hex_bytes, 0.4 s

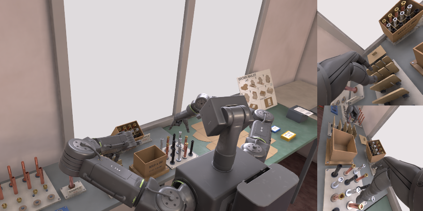R 167 780 1231, 0 100 0, -99 0 13, 60, tips 13 -11 103, 13 88 104, 5 37 62, -9 34 56, -18 33 50. L -147 830 1017, -6 100 6, 69 8 -72, 8, tips 13 -24 105, 13 -54 106, 5 -36 63, -9 -34 55, -18 -33 50. Base. Camera 952, 4 46 88, 100 -8 0

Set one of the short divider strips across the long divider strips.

8008008008008008004108008008008008008008008008008008008008008008007DC857850800800800F108017F38028018198048007F4801800800800800800800800800800
